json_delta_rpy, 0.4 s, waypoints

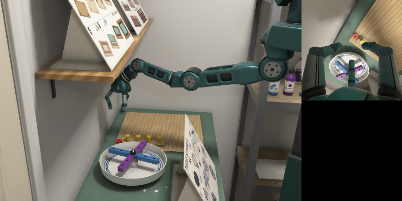R 727 229 211, 11 9 -99, -76 -63 -14, 59, tips 0 -38 153, 33 19 152, -33 19 153. Base. Camera -344 1258 869, 59 -71 -39, -76 -65 1

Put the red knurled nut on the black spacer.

{"arm": {"position": {"x": 0.2, "y": 0.4, "z": -104.2}, "thumb": {"thumb_x": 0.0, "thumb_y": -0.4, "thumb_z": -0.1}, "index": {"index_x": 0.0, "index_y": 0.2, "index_z": -0.1}, "middle": {"middle_x": 0.0, "middle_y": 0.2, "middle_z": -0.1}}}
